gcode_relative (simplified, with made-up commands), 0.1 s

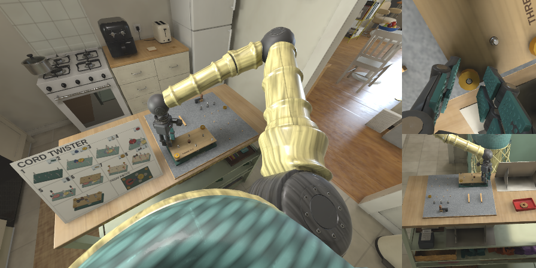R 593 -185 989, 0 0 -100, -66 75 0, 36. Base. Head -36 50. Camera 113 -46 1593, 52 -38 -76, -59 -81 0

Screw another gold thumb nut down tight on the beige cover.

G91 G1 X0.2 Y-0.4 Z0.6 A0.0 B0.0 C0.2 S0.0
